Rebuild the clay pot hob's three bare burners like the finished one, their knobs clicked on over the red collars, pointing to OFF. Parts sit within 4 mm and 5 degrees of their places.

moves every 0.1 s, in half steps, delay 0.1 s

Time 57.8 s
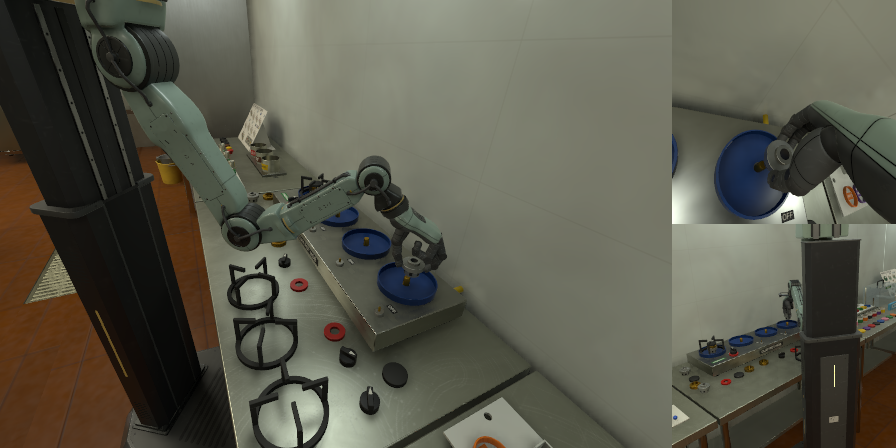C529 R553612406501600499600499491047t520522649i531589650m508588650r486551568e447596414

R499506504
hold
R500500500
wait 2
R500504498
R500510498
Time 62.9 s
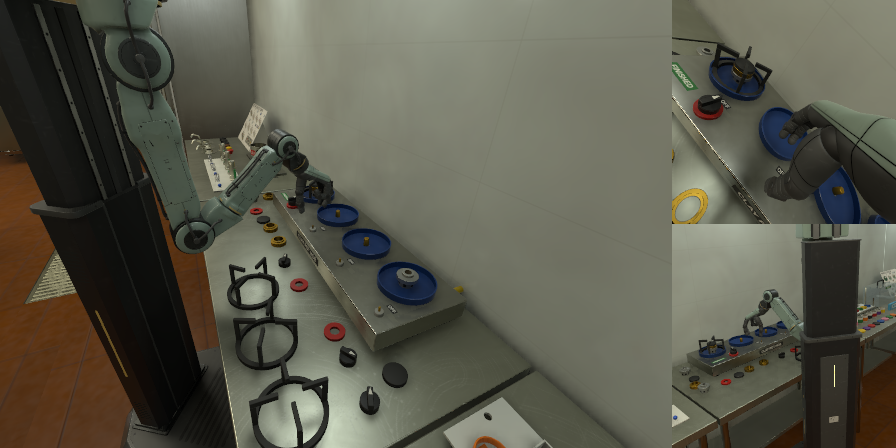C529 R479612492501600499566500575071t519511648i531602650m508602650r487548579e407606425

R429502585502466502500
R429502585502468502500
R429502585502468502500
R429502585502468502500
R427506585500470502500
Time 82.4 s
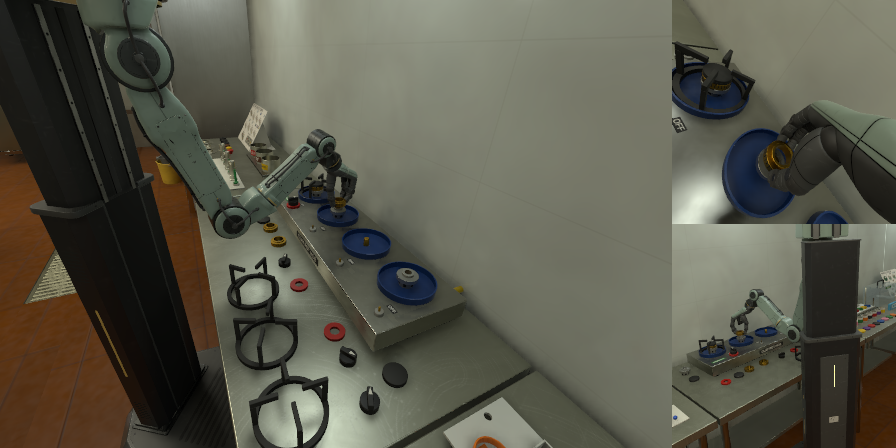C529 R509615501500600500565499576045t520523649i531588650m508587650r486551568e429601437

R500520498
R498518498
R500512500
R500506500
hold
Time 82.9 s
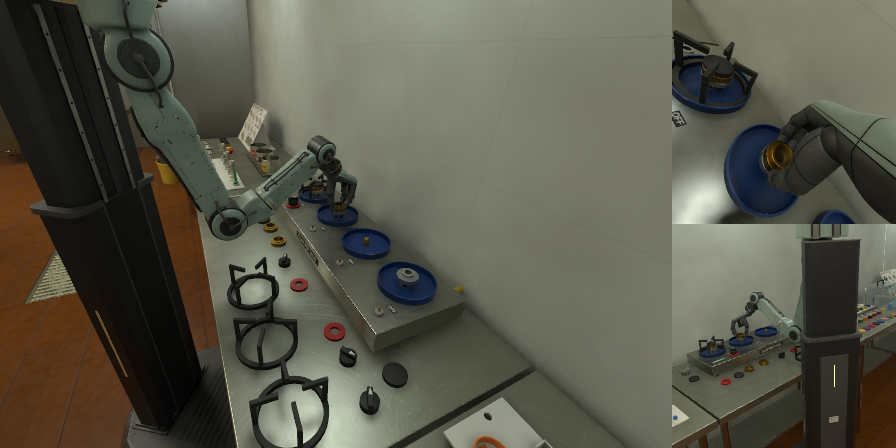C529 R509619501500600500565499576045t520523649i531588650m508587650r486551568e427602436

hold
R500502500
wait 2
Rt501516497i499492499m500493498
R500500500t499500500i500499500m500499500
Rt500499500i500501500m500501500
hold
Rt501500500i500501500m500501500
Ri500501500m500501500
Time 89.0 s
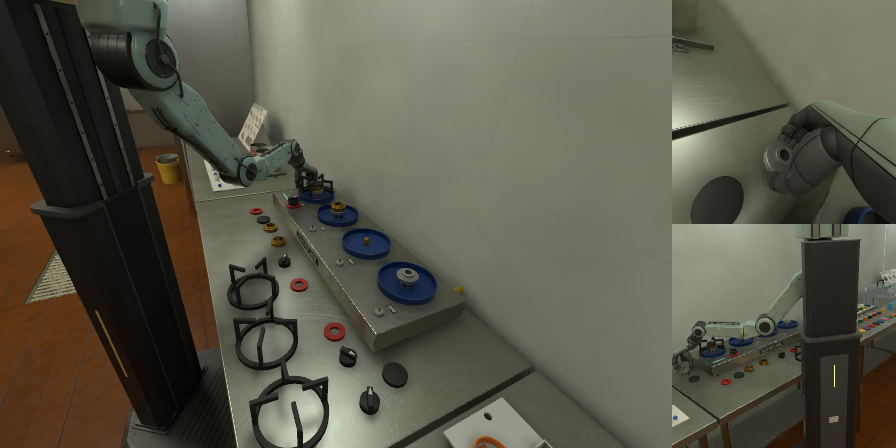C529 R470642590500600500557500582047t520521648i531588650m508587649r487549577e426582483

Rt502532493i498484497m500484496r500500497
R500496498t502531493r500500497
R500478498r500500497
R501456496r500501497
R506432487r500501497
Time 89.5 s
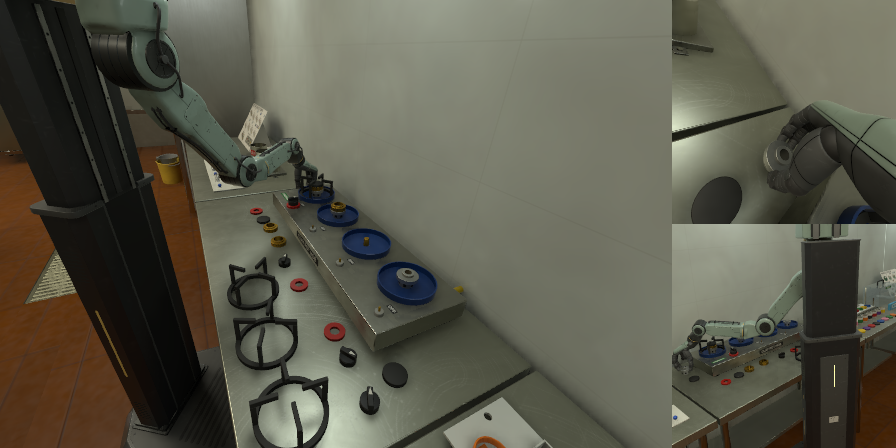C529 R470636590500600500557500582046t520521649i531588650m508587650r487549571e425583482

R511418474
R517410461r500501497
R523410448498502500500
R528412440498504500500
R529416435r500501499
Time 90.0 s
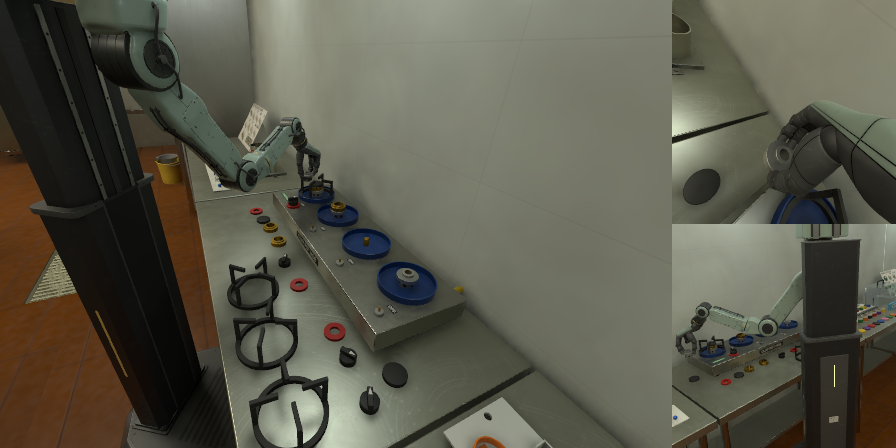C529 R475614579500600501559499581046t520521649i531588650m508587650r487550568e427586477

R531422431498504500500
R534428425498504500500
R539452414498506500500
R543476405498506500500
R545492399498508502500
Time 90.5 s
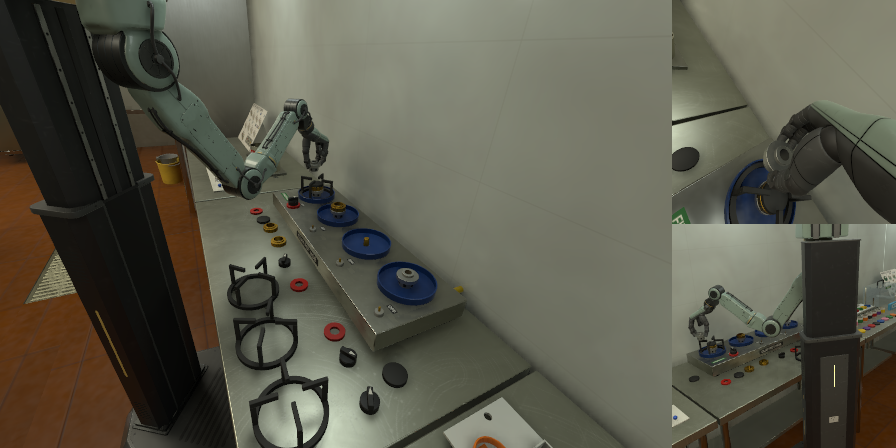C529 R485598557501600501562499578046t520521649i531588650m508587650r487551567e432589469

R547498399498508502500
R547504399498510500500
R545506399498510500500
R545510399498510500500
R547512399498512500500
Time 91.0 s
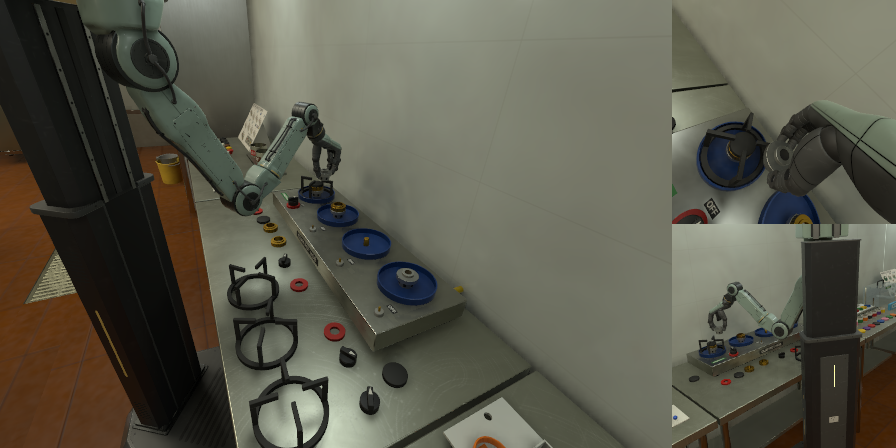C529 R498600526500600501570499572046t520521649i531587650m508587650r487551567e433596454

R545514401498512500500
R545514401498512500500
R543514401498514500500
R543512401498514500500
R543512401498514500500
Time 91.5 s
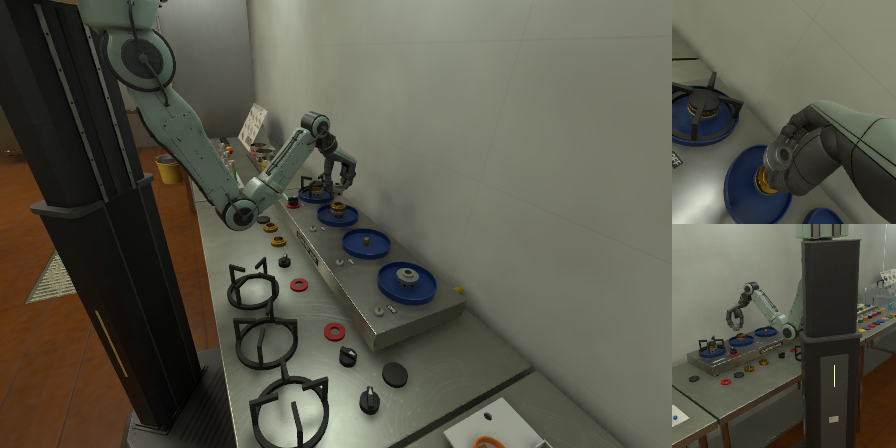C529 R509603502500600501577500563046t520521649i531587650m508587650r487551567e433599441

R545512401498514500500
R545512401498514498500
R543512403500516498500
R543514403500516500500
R543512403498514500500
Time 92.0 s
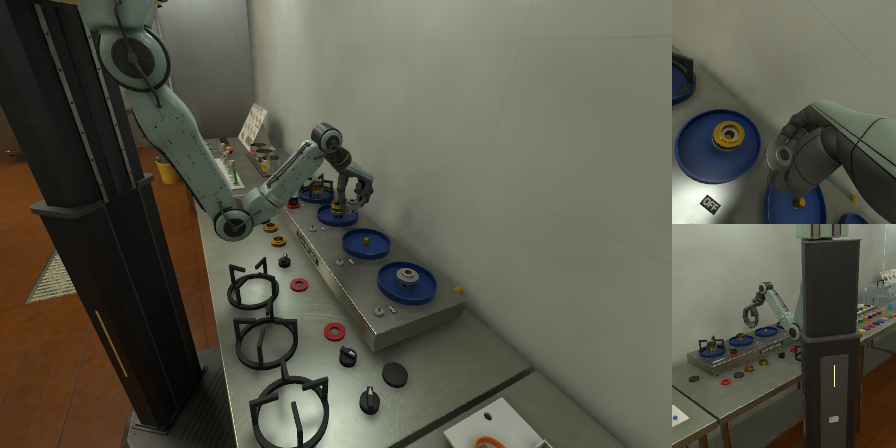C529 R523607471500600501586500551046t520521649i531587650m508587650r487551567e433601432

R540510410498514500500
R536512422498512498500
R526516442498510498500
R517520461
R509516479
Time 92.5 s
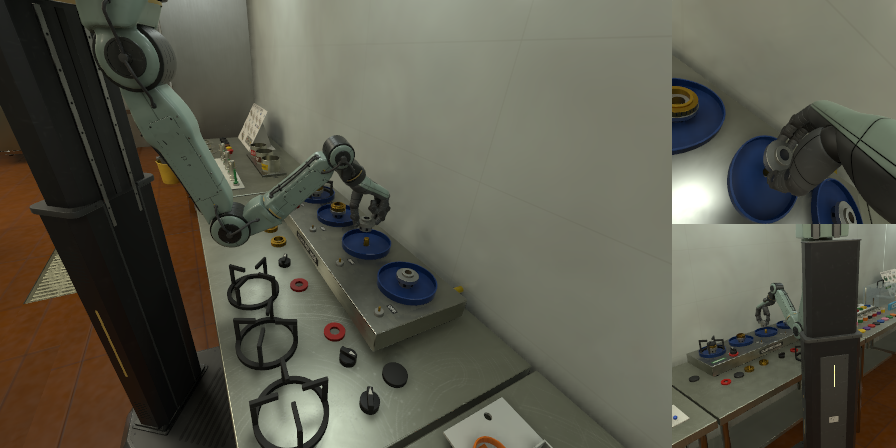C529 R530611455500600500590500543046t520521649i531587650m508587650r487551567e434601426

R503510492500502500500
R502506498
hold
hold
hold
R500504498
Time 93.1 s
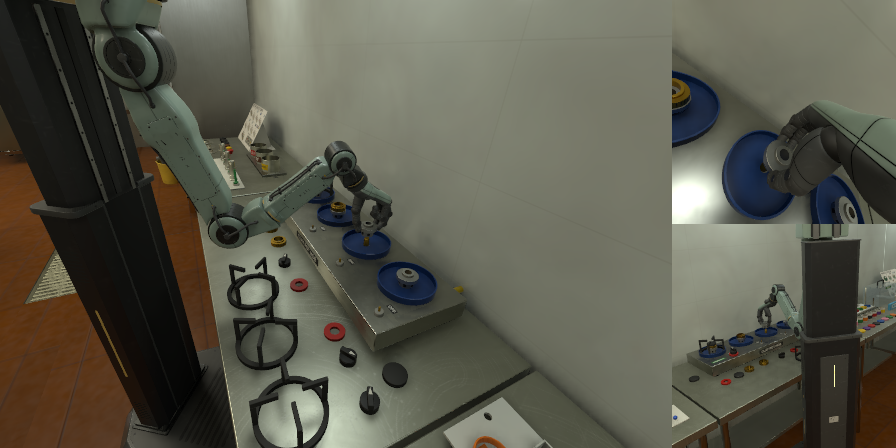C529 R531613454500600500590500543046t520521649i531587650m508587650r487551567e434601426

R500510498
R500514500
R500518500t501531493i499485497m499484495
R500522500
R500524500
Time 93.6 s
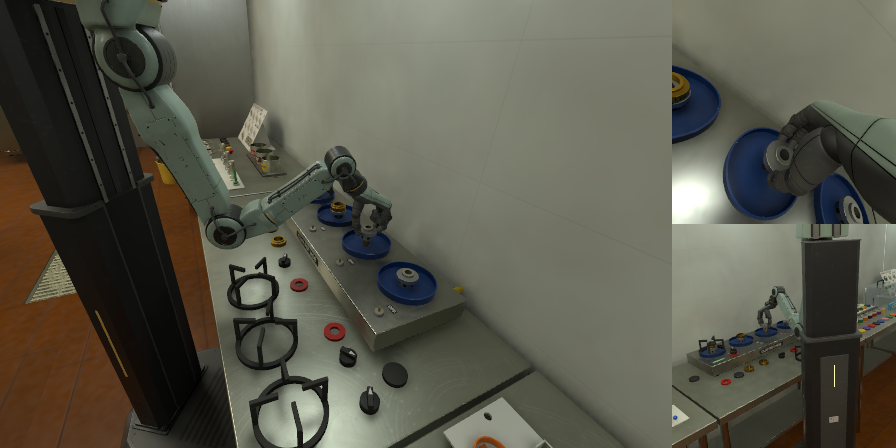C529 R531618454500600500590500543046t520521649i531587650m507587650r487551567e431602425

R500522500
R500520500
R500516500
R500512500
hold
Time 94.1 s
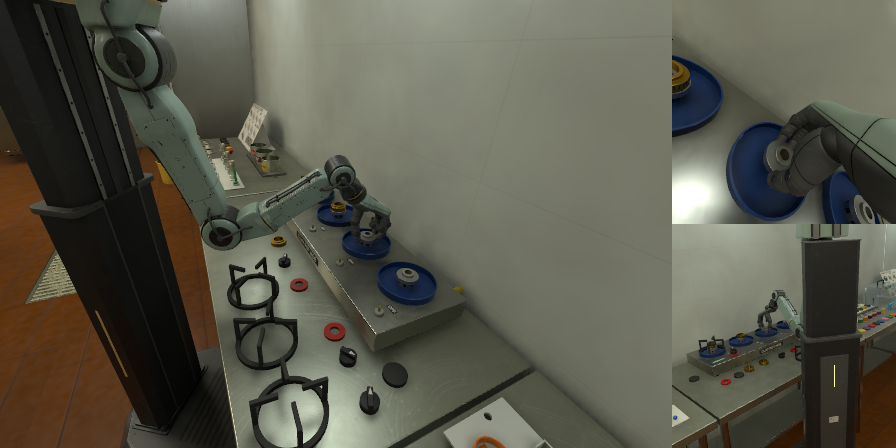C529 R531623454500600500590500543046t520521649i531587650m507586650r487551567e429603425

R500502498
hold
R500502500
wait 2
Rt500516498i499492499m500492498
Rt500499500i500499500m500499500
Ri500501500m500501500
hold
Rt500501500i500501500m500501500
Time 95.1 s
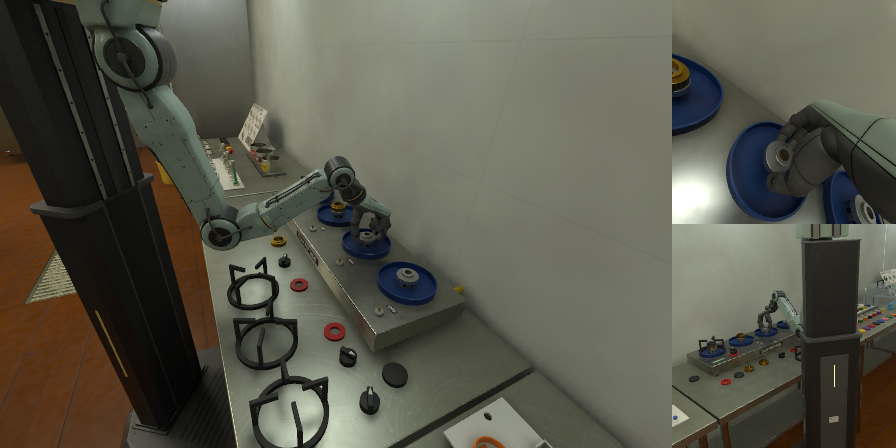C529 R531623453500600500590500543051t519519649i532589650m507588650r487551567e429603425

R500500500t501500500i500501500m500501500
Rt500496500i500505500m500505500r500500501
Rt500494500i499508500m500509500r500498506
Rt500496500i499505500m501506500r500499506
Rt500501500r500499507
R500496500t500501500i500501500m501501500r500499506
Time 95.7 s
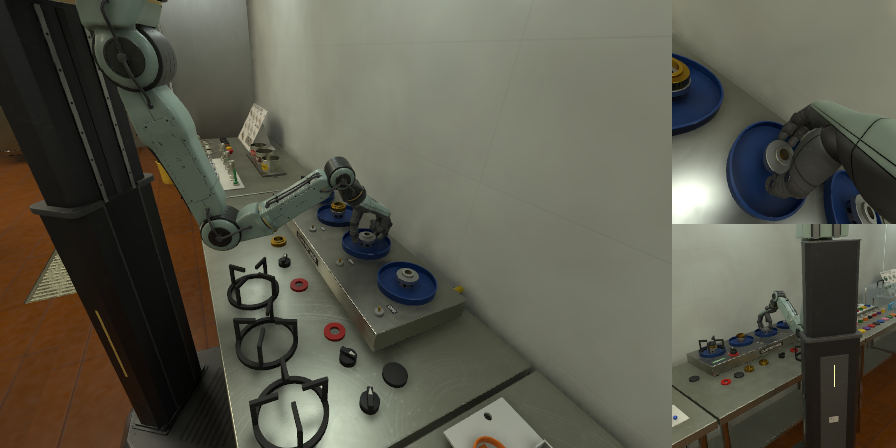C529 R531623454500600500590500543062t519514649i531596650m508596650r487550574e429603425

R498480502t500497500i500505500m500505500r500499505
R495464507500502500500r500499503
R481454521500510500500
R463454539500518500500t500499500
R447464556498524500500
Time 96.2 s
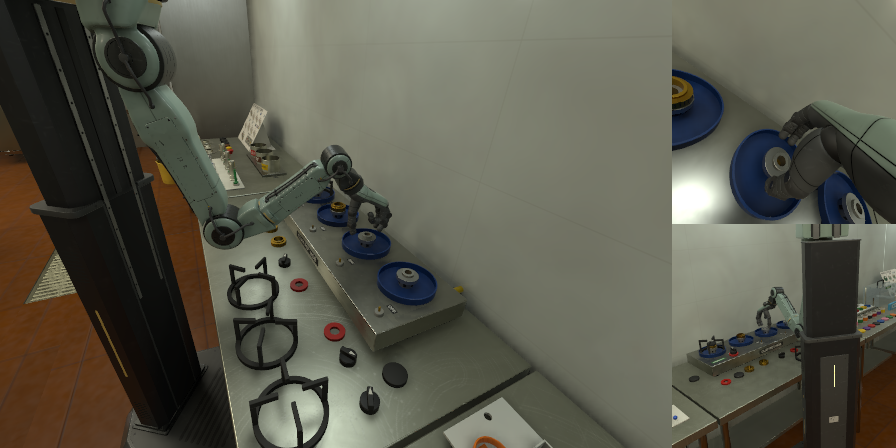C529 R525612460500600500594499533070t519512649i531601650m508601650r487548579e429603427

R438474565498528500500
R437480569500530500500
R435484572500528502500
R435488572500528502500
R435490572500528502500
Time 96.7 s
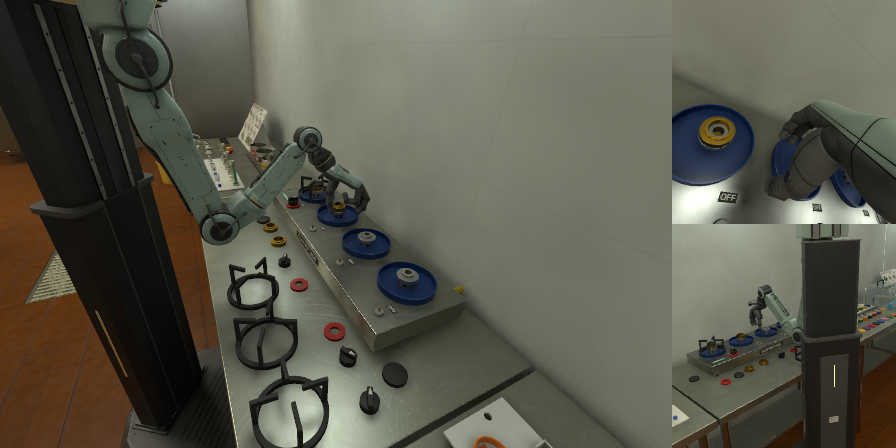C529 R509608477501600500600499508070t519512649i531601650m508601650r487548579e422604434

R435492572500526502500
R437494569500526500500
R442498563500524500500
R451500555500520502500
R463502541500514502500
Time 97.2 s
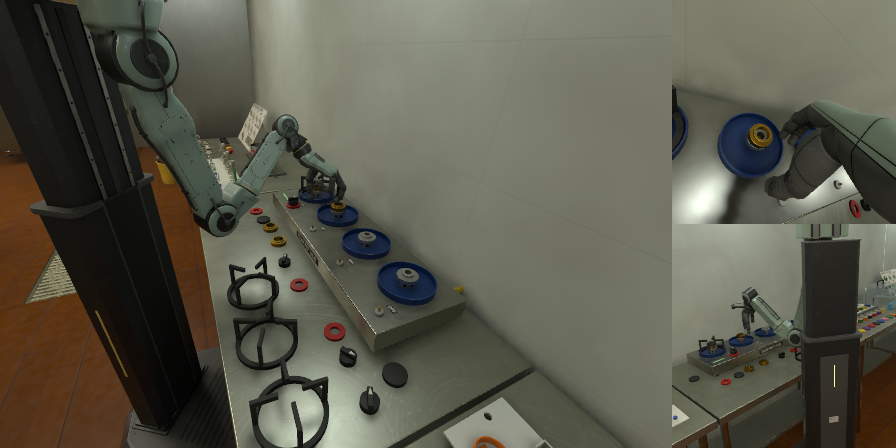C529 R492607495501600500599499484070t519512649i531601650m508601650r487548579e419603443

R476502528500510502500
R488502514
R497500505
hold
hold
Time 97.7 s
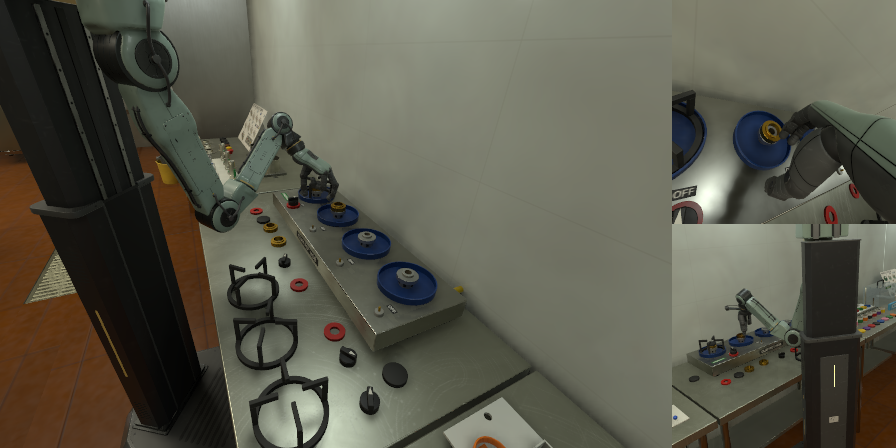C529 R489607499500600500598499480070t519512649i531601650m508601650r487548579e419602445

B499500501
B492500502
B480500505
B467500508
B457500510
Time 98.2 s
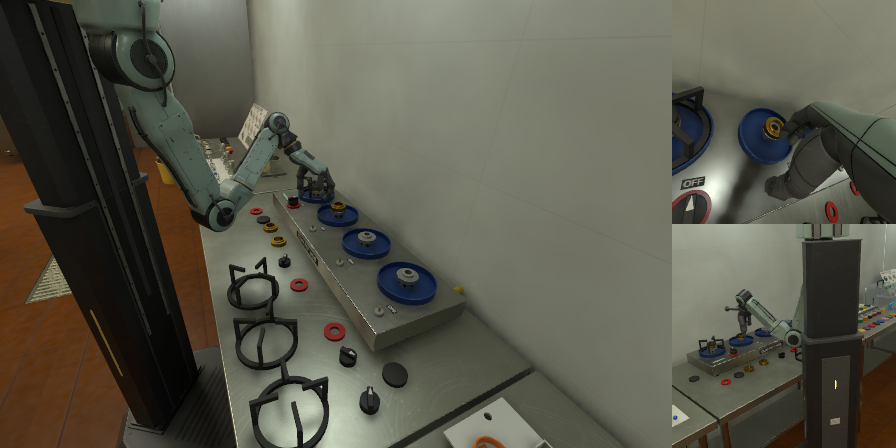C529 R481607501500600500598500481070t519512649i531601650m508601650r487548579e411602447

R492496501 B451499511
B451499511
B455500509
B463500506
B475500506
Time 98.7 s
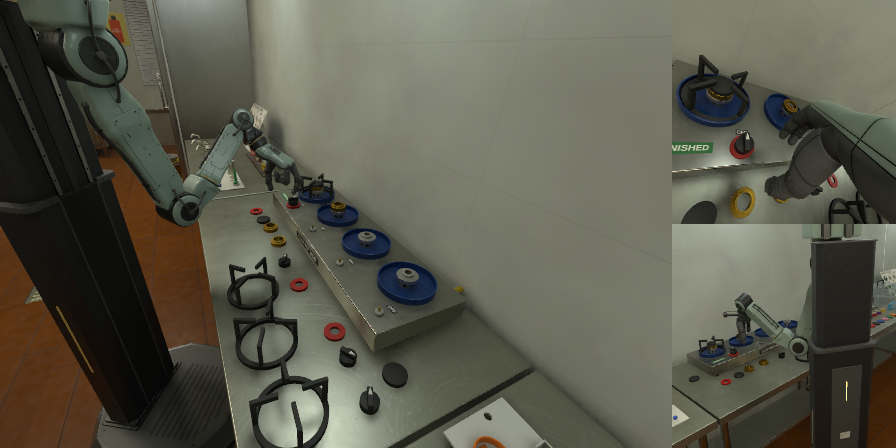C529 R452607509501600500599499485070t519512649i531601650m508601650r487548579e385602452

B490500503
hold
hold
hold
hold
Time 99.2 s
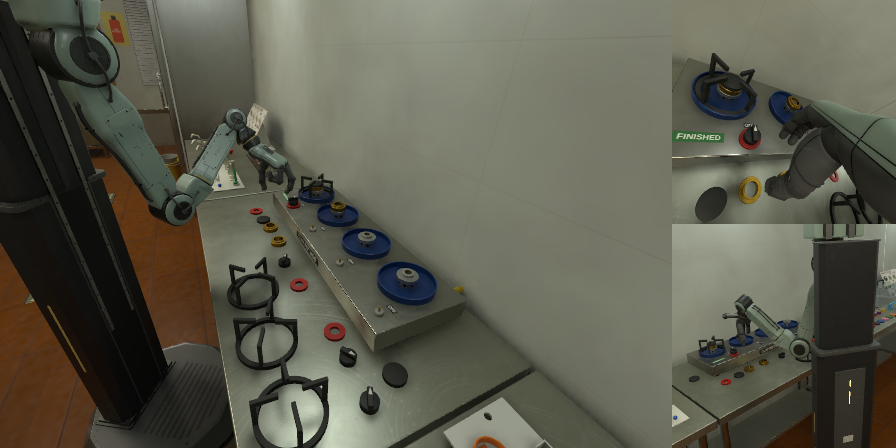C529 R450607510500600500599500485070t519512649i531601650m508601650r487548579e382602452

hold
hold
hold
R498518496500508500500
R487536491500516500500
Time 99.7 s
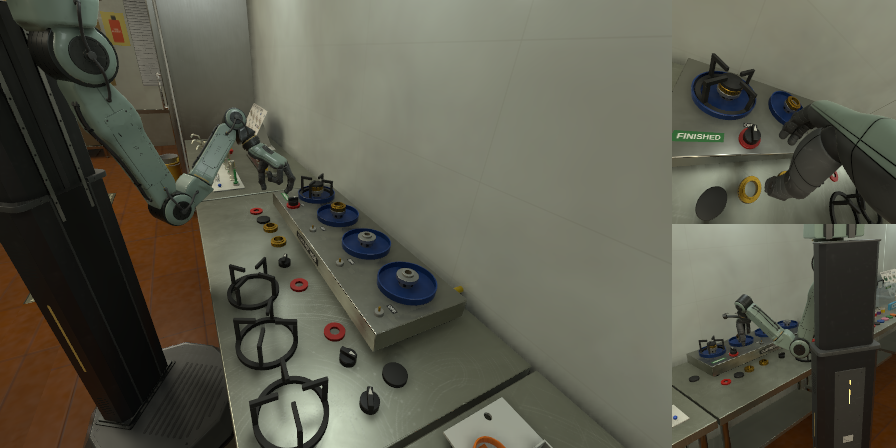C529 R449610509500600500598500481070t519512649i531601650m508601650r487548579e382602452

R479554488500522500500
R477568486500528500500
R479576486500530500500
R481576486500530500500
R485562489500522500500
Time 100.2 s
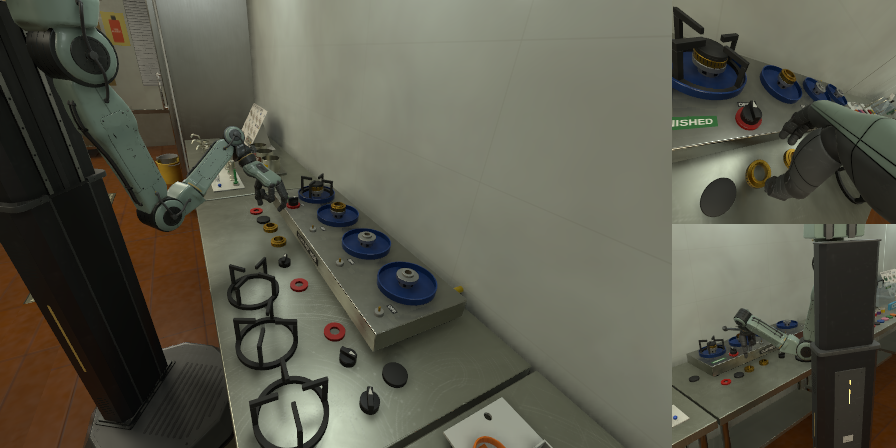C529 R444627506500600500591500458070t519512649i531601650m508601650r487548579e376604446

R489546493500514502500
R494530497
R498516498500502500500
R500508498
hold
